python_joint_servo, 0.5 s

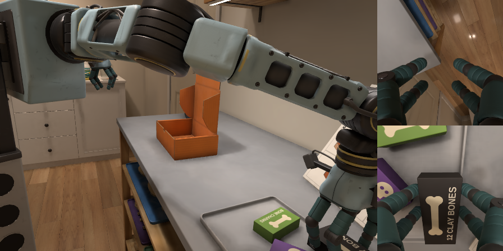R joints 84 102 -108 56 105 -71 -25, 217 -744 40, 0 0 -100, 92 -39 0, 49, tips 18 -33 131, 19 33 131, -19 33 131, -19 -33 131. L joints 64 75 -56 131 84 -96 -2, 391 268 171, 14 0 -99, -57 82 -8, 34, tips 18 25 131, 19 -25 131, -19 -26 131, -19 25 131. Torso joints 690. Base. Camera -215 -790 335, 72 64 -28, 67 -74 3
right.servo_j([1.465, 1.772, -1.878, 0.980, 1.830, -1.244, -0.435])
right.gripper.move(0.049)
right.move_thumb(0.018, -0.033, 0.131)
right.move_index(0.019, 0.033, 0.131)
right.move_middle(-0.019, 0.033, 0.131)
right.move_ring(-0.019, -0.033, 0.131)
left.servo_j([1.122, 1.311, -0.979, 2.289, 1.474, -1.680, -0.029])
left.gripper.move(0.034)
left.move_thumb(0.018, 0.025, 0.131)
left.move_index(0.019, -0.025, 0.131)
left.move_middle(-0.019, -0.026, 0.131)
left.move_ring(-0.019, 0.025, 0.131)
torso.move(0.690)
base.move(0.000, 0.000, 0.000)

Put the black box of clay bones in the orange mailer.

right.servo_j([1.510, 1.900, -1.566, 1.204, 1.610, -1.529, -0.295])
right.gripper.move(0.035)
right.move_thumb(0.018, -0.019, 0.128)
right.move_index(0.019, 0.009, 0.125)
right.move_middle(-0.019, 0.009, 0.125)
right.move_ring(-0.019, -0.009, 0.125)
left.servo_j([1.121, 1.309, -0.981, 2.288, 1.472, -1.680, -0.029])
left.gripper.move(0.035)
left.move_thumb(0.018, 0.026, 0.131)
left.move_middle(-0.019, -0.025, 0.131)
base.move(0.000, 0.000, 0.001)
